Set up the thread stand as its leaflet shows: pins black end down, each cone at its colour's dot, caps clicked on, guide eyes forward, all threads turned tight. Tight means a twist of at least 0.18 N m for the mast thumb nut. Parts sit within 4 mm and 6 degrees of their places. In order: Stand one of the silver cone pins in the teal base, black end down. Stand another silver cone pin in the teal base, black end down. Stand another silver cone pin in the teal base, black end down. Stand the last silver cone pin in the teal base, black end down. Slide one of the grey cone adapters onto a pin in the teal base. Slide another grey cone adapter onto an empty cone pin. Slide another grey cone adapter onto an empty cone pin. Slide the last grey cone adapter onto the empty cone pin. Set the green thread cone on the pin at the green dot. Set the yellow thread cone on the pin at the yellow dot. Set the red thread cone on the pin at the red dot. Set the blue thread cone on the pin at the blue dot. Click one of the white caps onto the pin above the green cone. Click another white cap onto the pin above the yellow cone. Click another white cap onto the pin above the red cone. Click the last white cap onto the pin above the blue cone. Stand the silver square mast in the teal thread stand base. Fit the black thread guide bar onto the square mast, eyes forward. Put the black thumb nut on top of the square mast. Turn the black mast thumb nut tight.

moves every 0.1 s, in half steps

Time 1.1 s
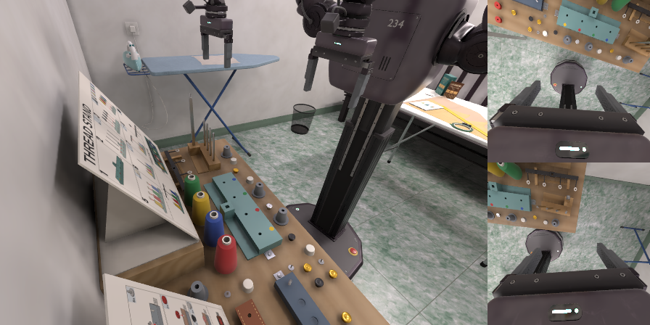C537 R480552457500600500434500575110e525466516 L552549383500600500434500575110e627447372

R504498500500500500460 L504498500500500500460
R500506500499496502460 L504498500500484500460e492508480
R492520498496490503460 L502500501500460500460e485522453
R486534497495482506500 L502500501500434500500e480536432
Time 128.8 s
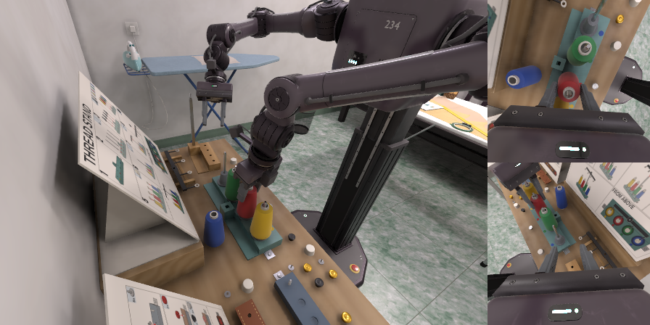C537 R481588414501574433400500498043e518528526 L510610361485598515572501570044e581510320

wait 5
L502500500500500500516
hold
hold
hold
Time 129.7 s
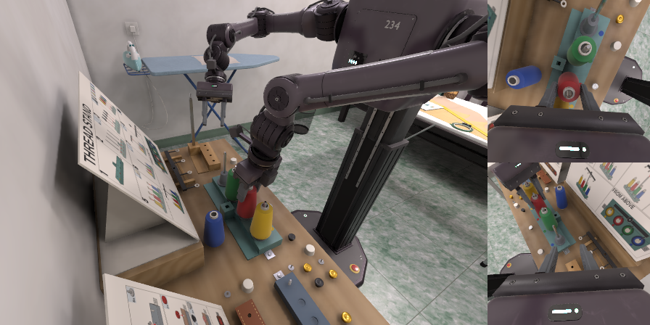C537 R481588414501574433400500498043e518528526 L510610362485598515572501570044e581510320

hold
L504500499
L505490497
L507470496
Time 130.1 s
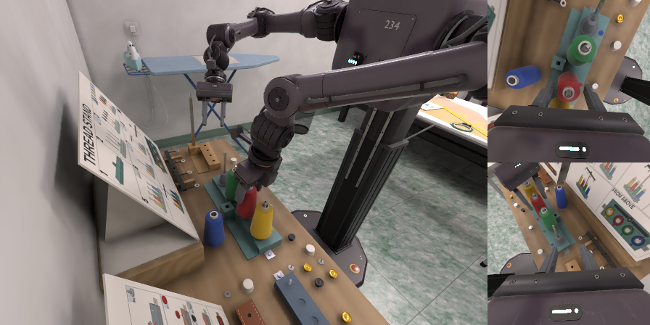C537 R481588414501574433400500498043e518528526 L510609361485598515572501570060e581510320

L510454492
L511448490
L505452487500498500500
L496456481500494500500
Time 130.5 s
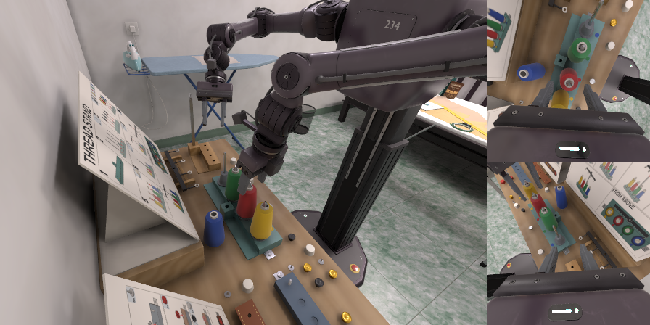C537 R482588414501574433400500498043e518528526 L511599359484598515571501570060e585505318

L482470471500490500500
L465486459500486500500e485492513
L450502449500482498500
L439516444500480498500
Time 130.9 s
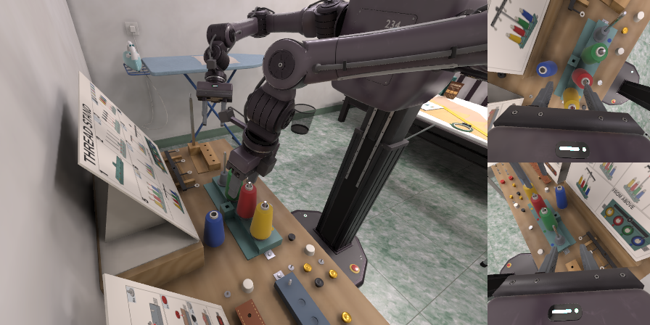C537 R481588414501574433400500498043e518528526 L503595351484598513564500577060e583503320

L442528449500480500500
L452536460500482502500
L469536476500488502500
L486528490500492500500
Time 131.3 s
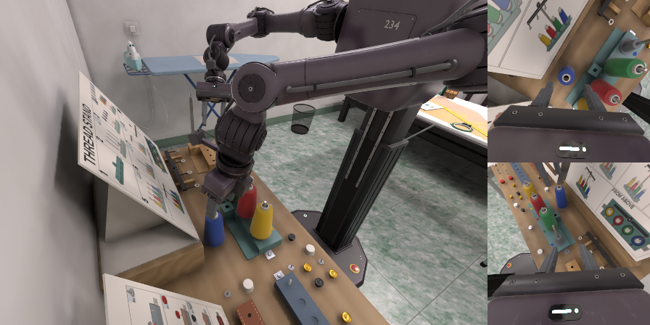C537 R481588414501574433400500498043e518528526 L492603342482598511553500585060e575509325

L497516497
L500508500
L502504499
L502502499
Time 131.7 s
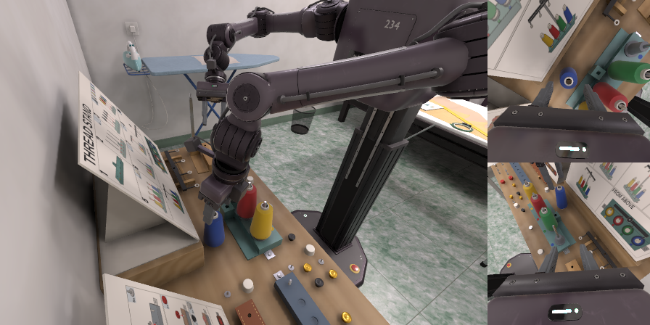C537 R481588414501574433400500498043e518528526 L491606342483598511552500585060e574511327

hold
L504500501
hold
hold
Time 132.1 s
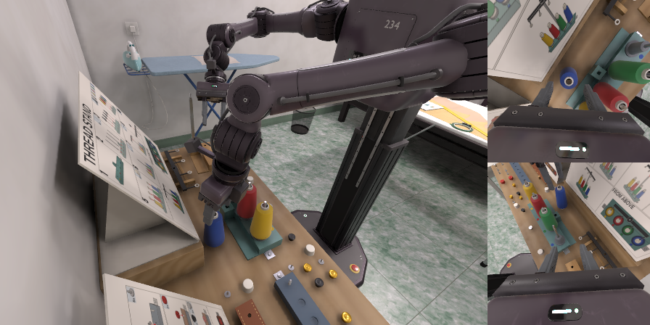C537 R481588414501574433400500498043e518528526 L491606342482598511552500585060e574512327

hold
L500514502500498502500
L497530503
L497538505
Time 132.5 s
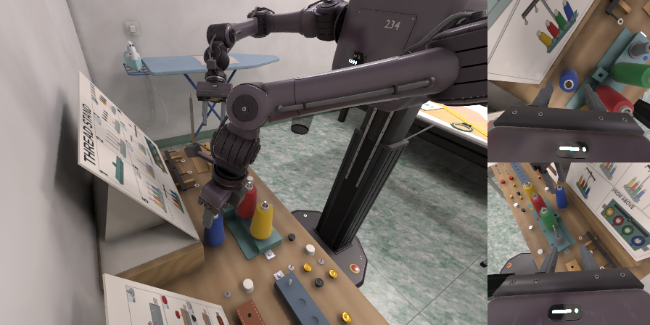C537 R481588414501574433400500498043e518528526 L490610343482598511551500586060e573514327

L495536505
L495530503
L498524501
L502512500
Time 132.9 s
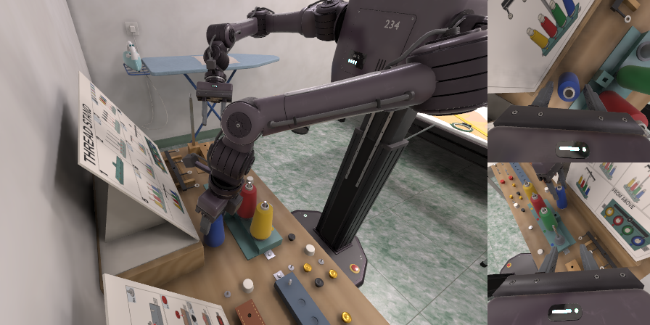C537 R481588414501574433400500498043e518528526 L489617343482598511551500586060e571518330

hold
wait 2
L504498501500500500494
hold
hold
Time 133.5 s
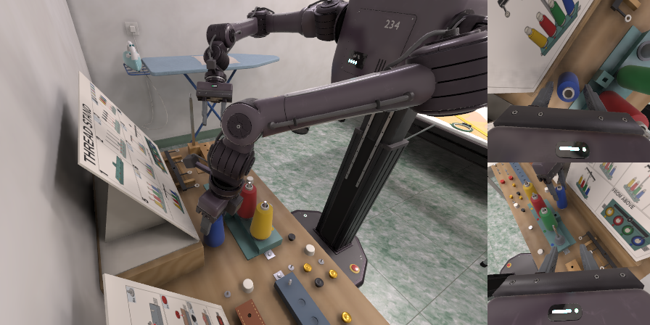C537 R481588414501574433400500498043e518528526 L489617344482598510551500586055e571519330

L502498499500500500494
hold
L504500499500500500494
Le494498507
